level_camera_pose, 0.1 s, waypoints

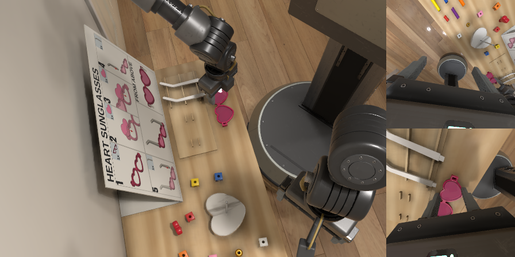R -4 962 530, -1 100 -1, 68 1 74, 51. L 158 713 127, 0 100 0, -75 0 66, 110. Base. Camera 1762, -7 91 40, 100 8 0
R499740383499600499568501574051 L540678282500600500425500566110 B500500500

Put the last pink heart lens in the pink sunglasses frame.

R499740383500600500568500573015 B501500500
